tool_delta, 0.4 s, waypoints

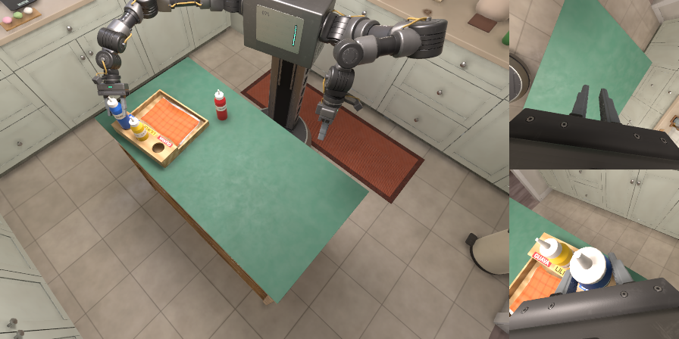R -577 933 755, 2 71 -71, -100 0 -3, 51. L 253 835 579, -11 90 -41, -41 -42 -81, 20. Base. Camera 1093, 1 89 46, 100 -1 0

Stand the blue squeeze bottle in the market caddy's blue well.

R475499525500500500494 L500500500 B500500500
